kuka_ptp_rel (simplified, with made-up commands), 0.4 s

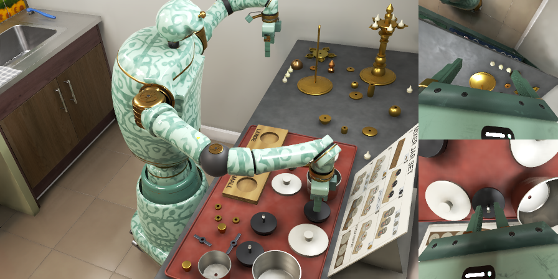R joints 99 39 -85 61 122 -110 57, 636 -338 59, -1 0 -100, -1 100 0, 26. L joints 108 83 -73 123 156 -138 95, 385 384 188, 0 0 -100, 0 100 0, 110. Torso joints 229. Base. Camera 627 -1250 1061, -25 73 -63, 96 25 -9

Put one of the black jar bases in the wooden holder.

R: PTP_REL {A1 -1.02, A2 -0.26, A3 0.13, A4 -0.45, A5 -1.06, A6 1.22, A7 -0.80}
